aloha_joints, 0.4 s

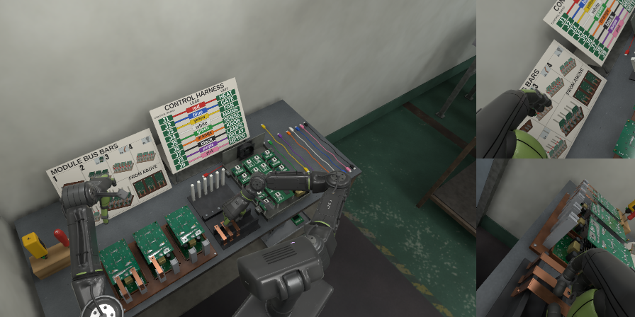R joints 60 79 -74 113 114 -51 -56, 380 -262 64, 3 9 -100, 25 96 9, 3, tips 18 33 106, 18 58 108, 7 44 65, -10 41 58, -22 41 52. L joints 116 18 -93 51 113 -73 -11, 618 74 380, -1 0 -100, -70 72 0, 96, tips 15 22 118, 21 -115 119, 4 -115 120, -13 -116 116, -28 -113 96. Torso joints 403. Base. Camera -29 294 1339, 37 -51 -78, -77 -64 5
[2.023, 0.322, -1.624, 0.886, 1.980, -1.277, -0.191, 1.00, 0.015, 0.022, 0.118, 0.021, -0.115, 0.119, 0.004, -0.115, 0.120, -0.013, -0.116, 0.116, -0.028, -0.113, 0.096, 1.039, 1.381, -1.285, 1.975, 1.985, -0.883, -0.985, 0.03, 0.018, 0.033, 0.106, 0.018, 0.058, 0.108, 0.007, 0.044, 0.065, -0.010, 0.041, 0.058, -0.022, 0.041, 0.052, 0.403, 0.000, 0.000, 0.000]

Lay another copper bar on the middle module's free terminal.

[2.022, 0.321, -1.623, 0.882, 1.981, -1.278, -0.193, 1.00, 0.015, 0.022, 0.118, 0.020, -0.115, 0.119, 0.004, -0.115, 0.121, -0.013, -0.116, 0.116, -0.028, -0.113, 0.096, 1.158, 1.350, -1.227, 2.047, 1.954, -0.982, -0.787, 0.00, 0.017, 0.035, 0.105, 0.019, 0.054, 0.106, 0.007, 0.045, 0.064, -0.010, 0.042, 0.058, -0.021, 0.041, 0.052, 0.403, 0.000, 0.000, 0.000]
